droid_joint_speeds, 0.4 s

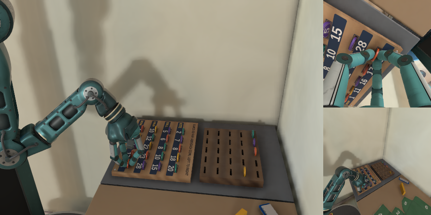R joints -41 -13 137 -19 -87 -155, 301 140 32, 2 0 -100, -98 -18 -2, 5, tips 0 -15 153, 8 4 152, -7 4 152. Torso joints 523. Base. Camera 679 -511 628, -32 81 -49, 94 35 -4

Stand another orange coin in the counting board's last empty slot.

[0.00, 0.07, 0.12, 0.00, -0.19, -0.06, 0.87, 0.000, -0.011, 0.001, 0.015, 0.008, 0.004, -0.018, 0.008, 0.004, 0.000, 0.000, 0.000, 0.000]
